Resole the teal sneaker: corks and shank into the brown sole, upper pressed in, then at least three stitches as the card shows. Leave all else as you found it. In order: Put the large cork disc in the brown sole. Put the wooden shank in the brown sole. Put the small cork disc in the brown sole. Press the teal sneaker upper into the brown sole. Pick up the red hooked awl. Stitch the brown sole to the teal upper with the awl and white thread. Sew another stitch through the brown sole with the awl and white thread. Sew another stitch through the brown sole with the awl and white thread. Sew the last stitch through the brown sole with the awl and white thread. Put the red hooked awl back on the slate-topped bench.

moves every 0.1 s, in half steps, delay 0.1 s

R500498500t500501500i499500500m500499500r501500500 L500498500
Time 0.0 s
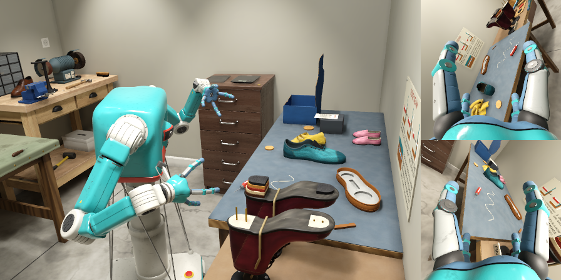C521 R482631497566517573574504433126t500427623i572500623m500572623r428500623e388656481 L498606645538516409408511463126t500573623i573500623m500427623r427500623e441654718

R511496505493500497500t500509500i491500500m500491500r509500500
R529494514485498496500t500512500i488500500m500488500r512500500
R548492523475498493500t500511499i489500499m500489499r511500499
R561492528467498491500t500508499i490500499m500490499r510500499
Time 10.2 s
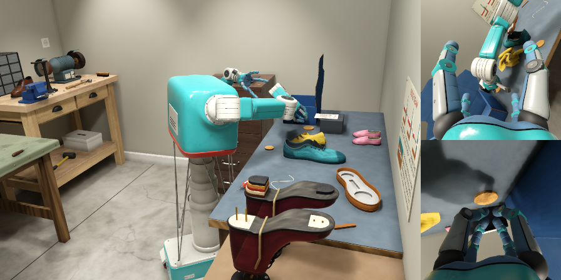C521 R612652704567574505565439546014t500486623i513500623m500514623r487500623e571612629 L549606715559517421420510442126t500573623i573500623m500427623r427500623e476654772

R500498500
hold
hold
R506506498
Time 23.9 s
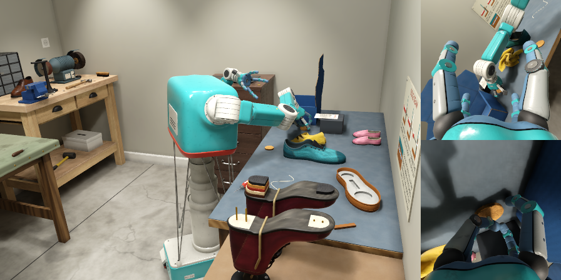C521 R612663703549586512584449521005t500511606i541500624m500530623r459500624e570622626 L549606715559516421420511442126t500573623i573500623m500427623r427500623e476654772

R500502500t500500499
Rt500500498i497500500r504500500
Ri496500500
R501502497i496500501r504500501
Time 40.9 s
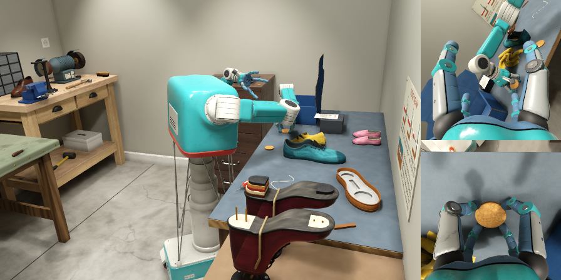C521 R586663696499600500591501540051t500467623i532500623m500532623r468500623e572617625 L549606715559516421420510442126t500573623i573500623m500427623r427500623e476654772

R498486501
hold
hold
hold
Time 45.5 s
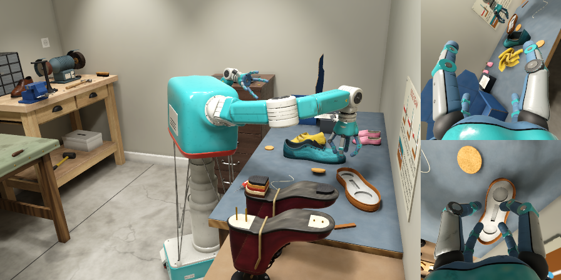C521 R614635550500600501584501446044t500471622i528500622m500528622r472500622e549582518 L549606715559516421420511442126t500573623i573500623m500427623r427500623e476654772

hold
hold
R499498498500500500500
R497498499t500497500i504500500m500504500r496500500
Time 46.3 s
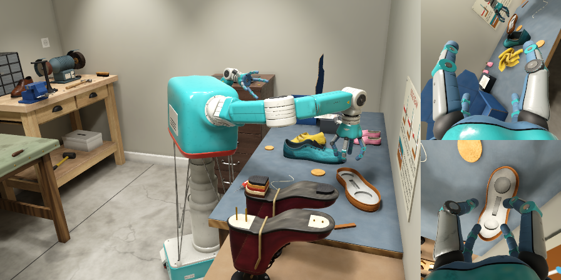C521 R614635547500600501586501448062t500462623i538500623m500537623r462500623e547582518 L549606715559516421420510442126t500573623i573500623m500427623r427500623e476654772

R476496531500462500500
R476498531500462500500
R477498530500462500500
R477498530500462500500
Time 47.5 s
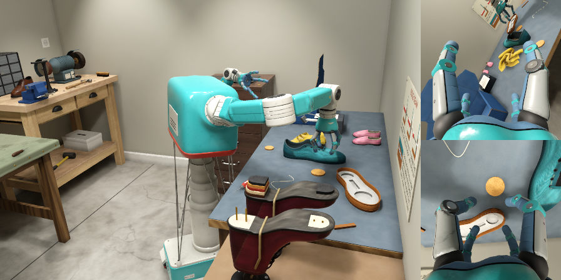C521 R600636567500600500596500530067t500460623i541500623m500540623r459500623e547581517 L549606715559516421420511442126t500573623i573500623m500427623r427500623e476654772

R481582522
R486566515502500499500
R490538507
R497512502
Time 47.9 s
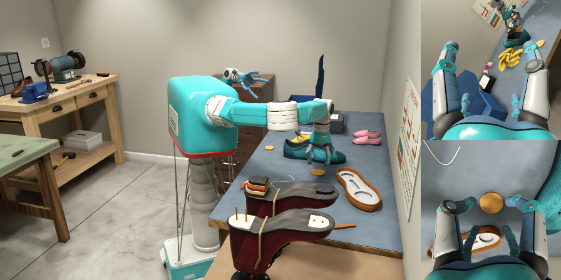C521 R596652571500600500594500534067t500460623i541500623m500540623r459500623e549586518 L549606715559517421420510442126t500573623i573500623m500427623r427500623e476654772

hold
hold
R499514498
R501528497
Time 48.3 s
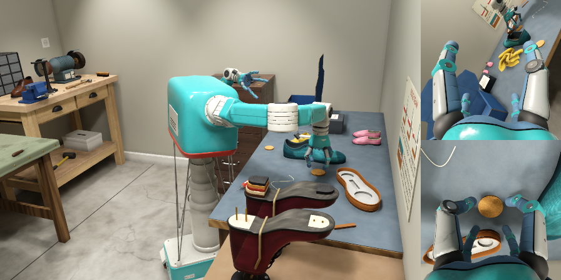C521 R596654572500600500594500533067t500460623i541500623m500540623r459500623e550587518 L549606715559516421420511442126t500573623i573500623m500427623r427500623e476654772

R501532497
R500526500
R500520500
R500514500
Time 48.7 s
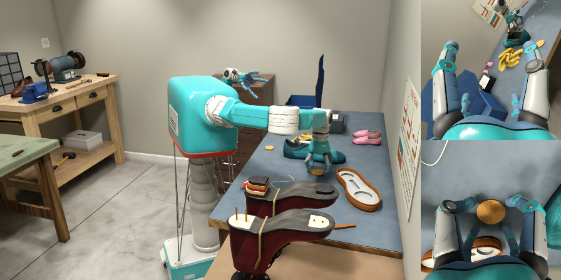C521 R596660571500600500594500533067t500460623i541500623m500540623r459500623e551589518 L549606715559516421420510442126t500573623i573500623m500427623r427500623e476654772

hold
R497500499
hold
hold
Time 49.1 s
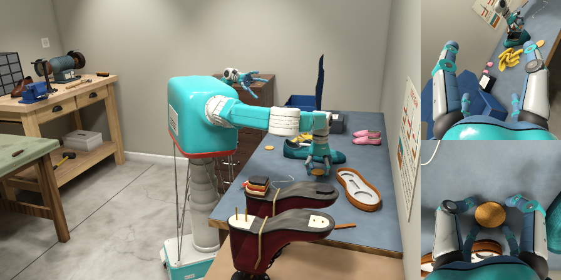C521 R596662571500600500594500533068t500460623i541500623m500541623r459500623e551590518 L549606715559516421420511442126t500573623i573500623m500427623r427500623e476654772

Rt500505500i492500500m500492500r508500500
R499500498i490500500m500489500r510500500
Rt500505500i495500500m500490500r505500500
Rt500506500i495500500m500495500r505500500
Rt500506500m500496500
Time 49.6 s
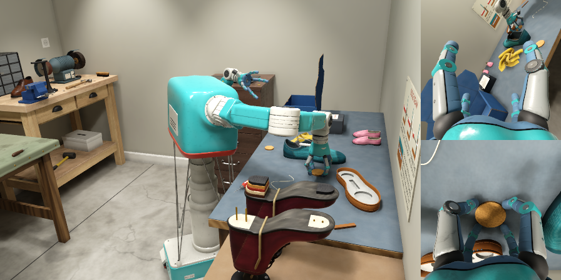C521 R596662571501600500594499533056t500464623i534500623m500534623r466500623e551590518 L549606715559516421420510442126t500573623i573500623m500427623r427500623e476654772

Rt500502499m500497499
Ri497500499r503500499
hold
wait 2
R500492500
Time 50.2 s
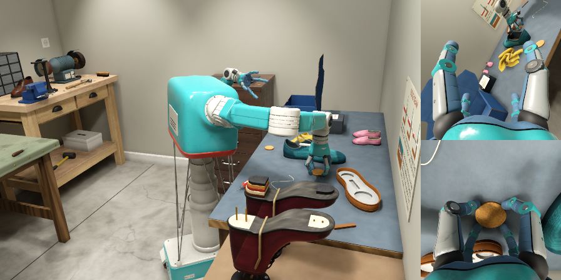C521 R596662571500600500594500533052t500467623i533500623m500533623r467500623e551590518 L549606715559516421420510442126t500573623i573500623m500427623r427500623e476654772

R499480498498502501500
R503458493500506500500
R507444485500510500500
R517452464500518500500
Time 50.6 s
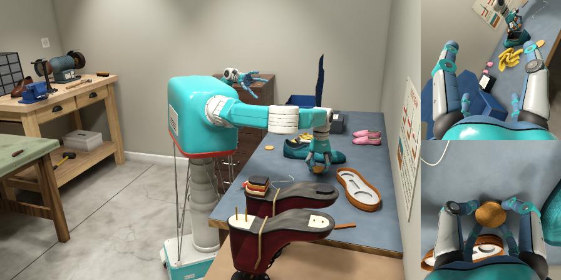C521 R597657570500600500595500531052t500467623i533500623m500533623r467500623e550589518 L549606715559516421420510442126t500573623i573500623m500427623r427500623e476654772

R524470447500528500500
R529486436500534500500
R531496432500534500500
R532500430500536500500m500498500
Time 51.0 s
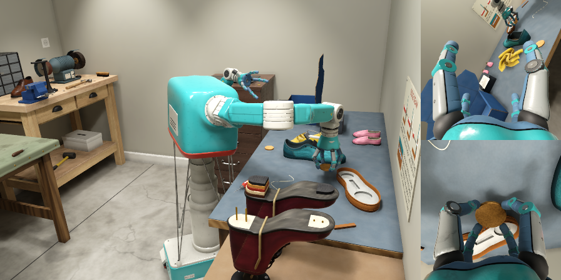C521 R602651559500600500599500510052t500467623i533500623m500533623r467500623e546584516 L549606715559516421420511442126t500573623i573500623m500427623r427500623e476654772

R533500428497536499500
R532500430497536499500
R533500431499534498500
R532500430499534498500
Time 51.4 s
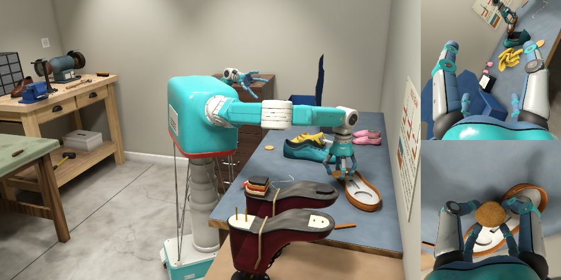C521 R609652543500600500599500483052t500467623i533500623m500533623r467500623e545584515 L549606715559516421420510442126t500573623i573500623m500427623r427500623e476654772

R532500430500536500500e508500504
R533498431500536500500e513508505
R532496434499534498500e516512506
R526502439497530499500
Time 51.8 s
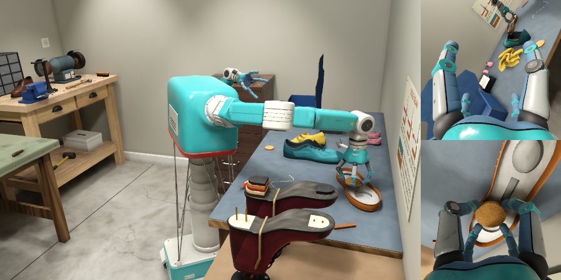C521 R617652528500600500591500458052t500467623i533500623m500533623r467500623e546585516 L549606715559516421420511442126t500573623i573500623m500427623r427500623e476654772

R522498448499526498500
R514498471500516500500
R503498491
hold
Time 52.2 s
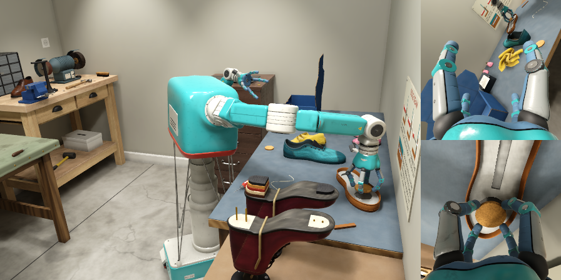C521 R621652519499600500583500444052t500467623i533500623m500533623r467500623e549588517 L549606715559517421420511442126t500573623i573500623m500427623r427500623e477654772

hold
R501508497
R502520496500498500500
R501522497
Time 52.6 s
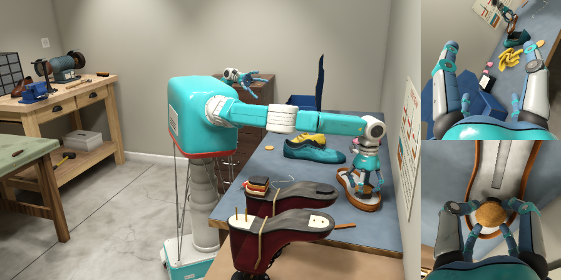C521 R621654519500600500583500444052t500467623i533500623m500533623r467500623e549588517 L549606715559516421420511442126t500573623i573500623m500427623r427500623e477654772

R499516498
R499510498
R500508500
R500504500
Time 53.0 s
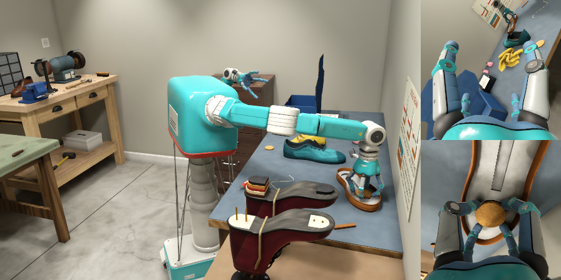C521 R621658519500600500584500445052t500467623i533500623m500533623r467500623e550590518 L549606715559516421420511442126t500573623i573500623m500427623r427500623e477654772

R497500499
R497500499
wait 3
R497498499
hold
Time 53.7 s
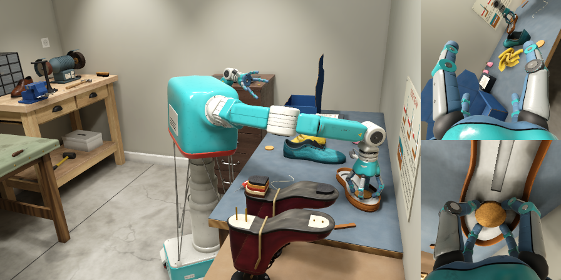C521 R621658519500600500584500445052t500467623i533500623m500533623r467500623e550590517 L549606715559516421420510442126t500573623i573500623m500427623r427500623e477654772

hold
Ri498500500r502500500
R498496501501500502500t500501500i499500500m500499500r501500500
Rt500499500i501500500m500501500r499500500
Rt500498500i502500500m500502500r498500500
Rt500496500i504500500m500504500r496500500
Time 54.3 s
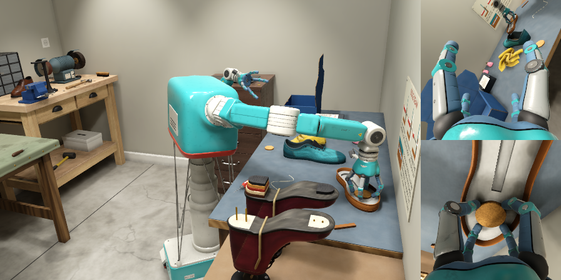C521 R620658519499600500584501445053t500466623i533500623m500533623r467500623e550590517 L549606715559516421420510442126t500573623i573500623m500427623r427500623e477654772

Rm500504500r496500500
hold
hold
R499482498
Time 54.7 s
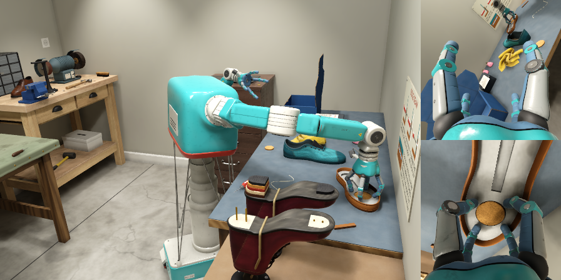C521 R620658519499600500584501445060t500463623i537500623m500536623r463500623e550590517 L549606715559516421420511442126t500573623i573500623m500427623r427500623e477654772

R497466495m500502500
R486458480t500499500i501500500m500502500r499500500
R475458467
R471470462i502500500r499500500
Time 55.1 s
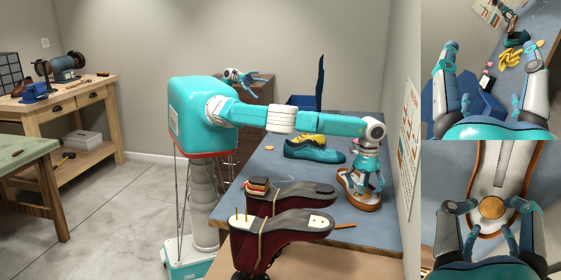C521 R619653517499600500584501445061t500462623i537500623m500538623r463500623e548587517 L549606715559516421420510442126t500573623i573500623m500427623r427500623e477654772

R476482468
R488492482
hold
hold
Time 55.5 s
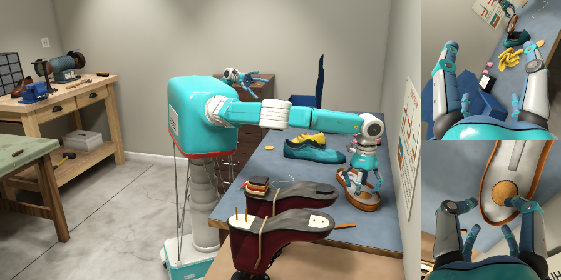C521 R615648511499600500584501445063t500462623i539500623m500538623r462500623e544584515 L549606715559516421420511442126t500573623i573500623m500427623r427500623e477654772

R498498501
hold
Rt500499500r499500500
Rt500494502i509500502m500505502r490500502
Rt500484503i527500501m500516503r475500502
Rt500475502i540500496m500527502r459500495
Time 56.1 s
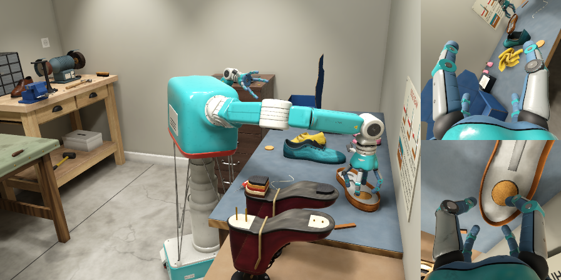C521 R615648511499600500584501445069t500458624i543500624m500541624r457500624e544584515 L549606715559516421420510442126t500573623i573500623m500427623r427500623e477654772

Rt500473499i547500484m500528499r459500489
Ri533500485m500520497r466500484
Rt500490497i516500490r483500490
Ri507500494r491500493
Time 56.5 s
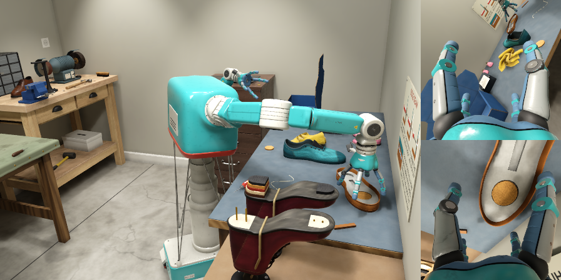C521 R615648511499600500584501445126t500429624i592500612m500570624r411500614e544584515 L549606715559516421420511442126t500573623i573500623m500427623r427500623e477654772

Rt500499499r495500496
R498498497500502500500t500505500m500496500
R493498490498508497500t500513500m500488500
R486498483498516494500t500512500
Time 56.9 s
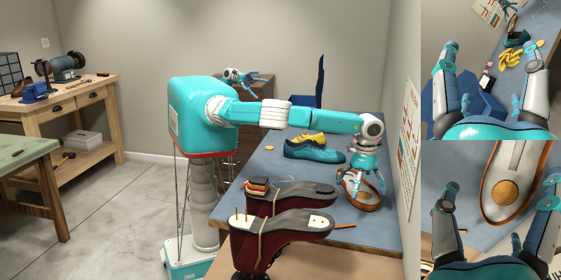C521 R614648511499600500583501444125t500431623i596500609m500570624r404500609e544584515 L549606715559516421420510442126t500573623i573500623m500427623r427500623e477654772

R476498473497524492500t500510500m500490499
R472498466494530492500t500506500m500490499
R469498463494534492500t500505500m500489500
R471498462496534491500t500505500m500488500
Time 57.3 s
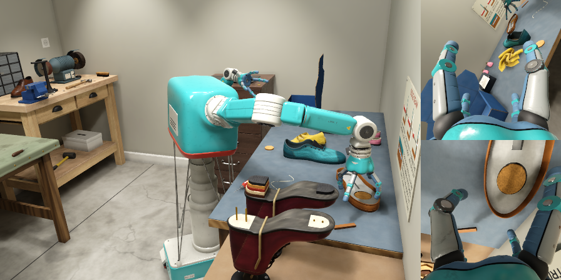C521 R610649504505600496571494429098t500444623i596500608m500555623r404500608e538579514 L549606715559516421420511442126t500573623i573500623m500427623r427500623e477654772

R471498462498534494500t500506500m500488499
R470498460499534496500t500507500m500488496
R470498460502536499500t500508500m500488492
R470498460504536502500t500508499m500487489
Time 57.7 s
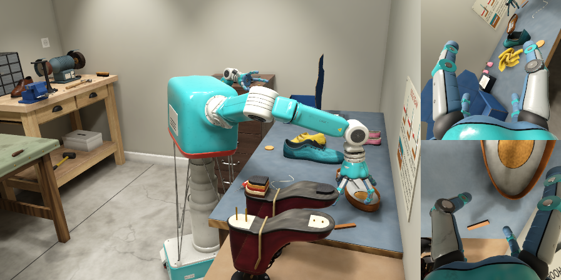C521 R604649496508599494550491414076t500451623i596500608m500540621r404500609e532574513 L549606715559516421420510442126t500573623i573500623m500427623r427500623e477654772

R473498460505534504500t500507497m500489492
R473500460506534505500t500508494m500489495
R471500462509534506500t500510492m500490499
R472500463509530506500t500512491m500494500
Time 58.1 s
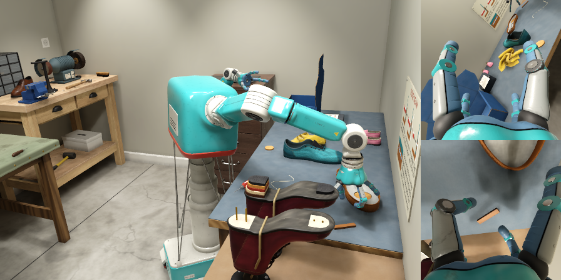C521 R598649487503600497526496403051t500462619i596500608m500526611r404500609e531573513 L549606715559516421420510442126t500573623i573500623m500427623r427500623e477654772

R472506463506518505500t500511494m500496500
R473512465502508503500t500508496
R483508475t500506499
Rt500505500
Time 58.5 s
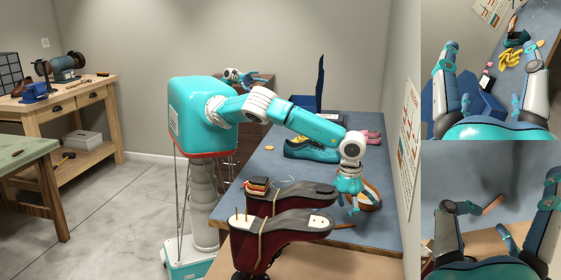C521 R592651480500600501514501401033t500474611i596500608m500521611r404500609e532575513 L549606715559516421420511442126t500573623i573500623m500427623r427500623e477654772

Rt500499500m500498499
Rt500503500m500499500
hold
Rm500501500
R500510500
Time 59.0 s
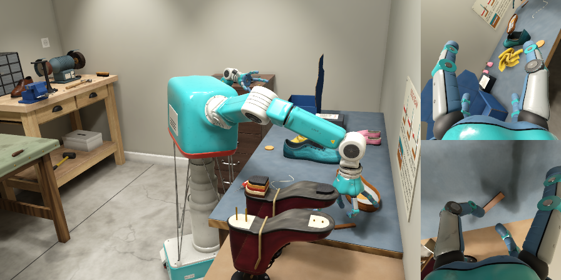C521 R592651479500600500514500401028t500478611i596500608m500520611r404500609e532575513 L549606715559516421420511442126t500573623i573500623m500427623r427500623e477654772

R504534502
R505550504500502500500
R504556502
R500546500
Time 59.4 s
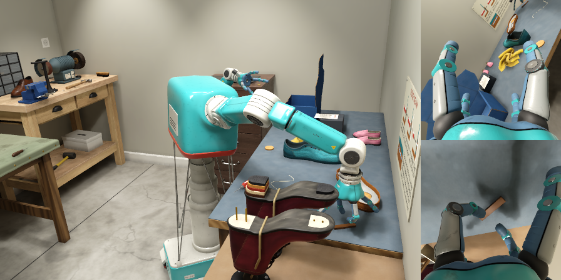C521 R593657480500600500513500401028t500480611i596500608m500521611r404500609e534578512 L549606715559517421420511442126t500573623i573500623m500427623r427500623e477654772

R499530498
R499514498
R500504500
hold
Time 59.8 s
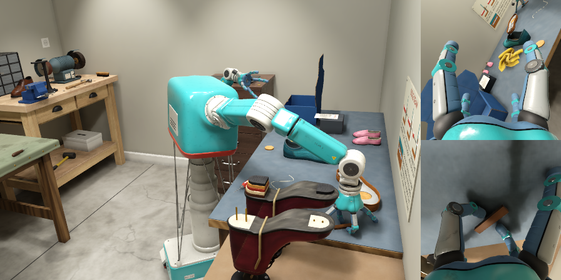C521 R593665480500600500513500401028t500480611i596500608m500521611r404500609e536581512 L549606715559516421420511442126t500573623i573500623m500427623r427500623e477654772

hold
R498500501
hold
R499502498t500499500
R499504498
Rm500500501
hold
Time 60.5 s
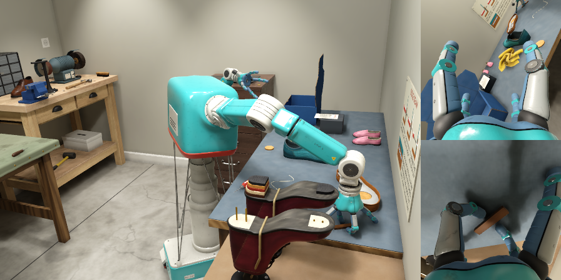C521 R593665480500600500513500401027t500479611i596500608m500520610r404500609e536581512 L549606715559516421420511442126t500573623i573500623m500427623r427500623e477654772

hold
Rt500508501m500493501
Rt500511501m500489501
Rt500509500m500491500
Rt500501499i500500501m500497498r501500501
Rt500501498i498500502m500496497r505500504
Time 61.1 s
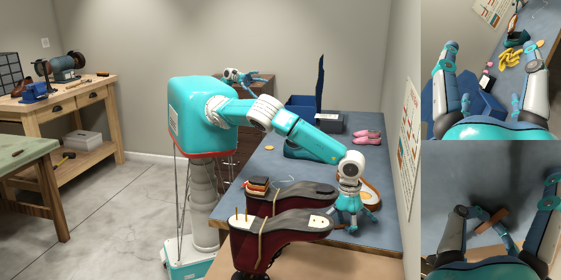C521 R593665480500600500513500401011t500488611i596500608m500513611r404500609e536581512 L549606715559516421420510442126t500573623i573500623m500427623r427500623e476654772

Ri495500504
Ri495500504m500496499r505500504
Rt500502500i495500504r505500504
hold
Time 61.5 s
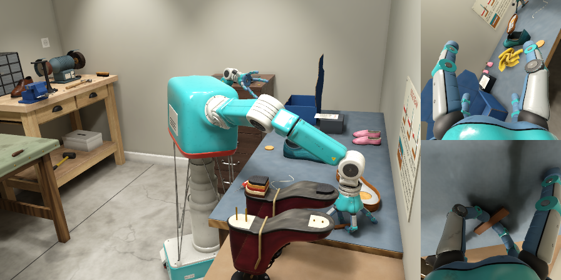C521 R593666480501600500513500401010t500488610i594500610m500512610r408500612e536581512 L549606715559516421420510442126t500573623i573500623m500427623r427500623e477654772

Rt500502499i495500504r505500504
hold
hold
Ri495500504m500496498r505500504
hold
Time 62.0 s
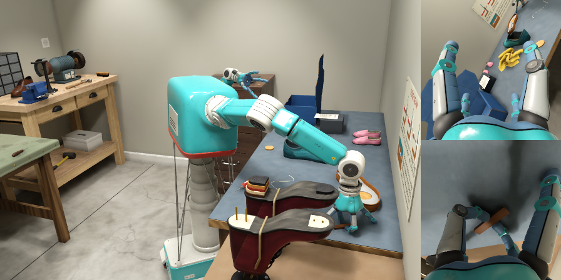C521 R593665480501600500513500401010t500488610i593500611m500512610r409500613e536581512 L549606715559516421420511442126t500573623i573500623m500427623r427500623e477654772

hold
R498496501
R498488501
R501480502t500503499i495500504
R503468505i495500504
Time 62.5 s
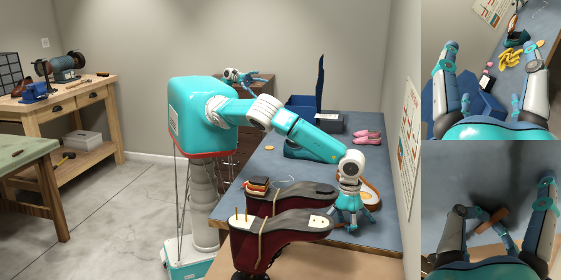C521 R593664480500600500513500401010t500488610i590500613m500512610r412500616e535581512 L549606715559516421420510442126t500573623i573500623m500427623r427500623e477654772

R507446514i494500504
R510430522500498500500
R514436531500490500500
R516456537500480500500t500503498i497500502m500495498
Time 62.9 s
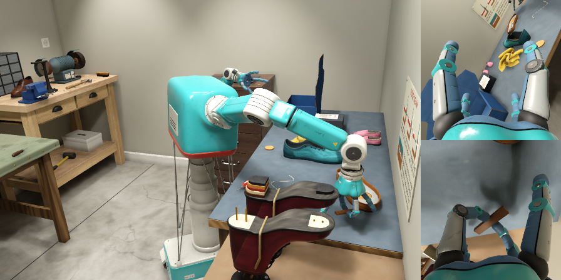C521 R595652484500600500515500401010t500488611i584500618m500512610r413500616e533576513 L549606715559516421420511442126t500573623i573500623m500427623r427500623e477654772

R518476541500470500500
R520490542500466500500
R519496545500464500500
R519498545500464500500
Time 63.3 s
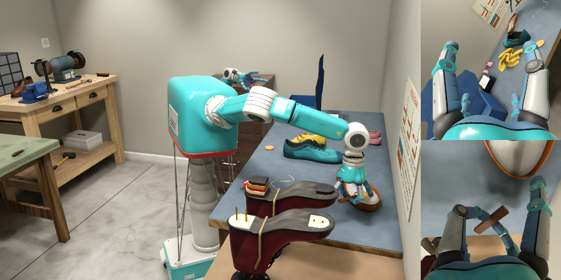C521 R599648493500600500536500407010t500488611i582500619m500512611r413500616e532574513 L549606715559516421420511442126t500573623i573500623m500427623r427500623e477654772

R520498542502464499500
R520500542503464501500
R518500544501462502500
R518498544500462500500
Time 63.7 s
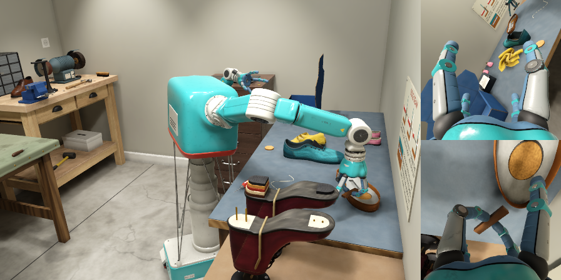C521 R603649502500600500560500420010t500488611i582500619m500512611r413500616e534576513 L549606715559516421420511442126t500573623i573500623m500427623r427500623e477654772

R521496544500464500500
R521498544502464499500
R520498542502464499500
R518498544500464500500
